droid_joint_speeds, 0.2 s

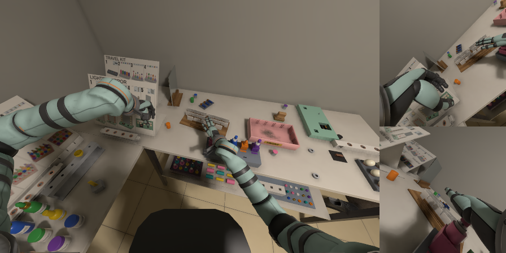R joints 15 13 -25 101 2 -51 51, 532 -97 61, 46 18 -87, 88 6 48, 25, tips 47 87 63, 23 121 81, 4 129 86. L joints 62 63 -48 127 85 -101 94, 459 161 252, 0 0 -100, -98 17 -1, 25, tips 13 -21 105, 20 -58 105, 5 -58 105. Torso joints 291. Base. Head 0 45. Camera 114 1 616, 65 0 -76, 0 -100 0

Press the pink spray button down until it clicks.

[-0.03, -0.02, -0.02, -0.14, -0.13, 0.18, 0.01, 0.68, 0.000, 0.000, 0.000, 0.000, 0.000, 0.000, 0.000, 0.000, 0.000, 0.00, 0.00, 0.00, -0.01, 0.00, 0.00, 0.00, 0.70, 0.000, 0.000, 0.000, 0.000, 0.000, 0.000, 0.000, 0.000, 0.000, 0.000, 0.000, 0.000, 0.00, 0.00, 0.00]
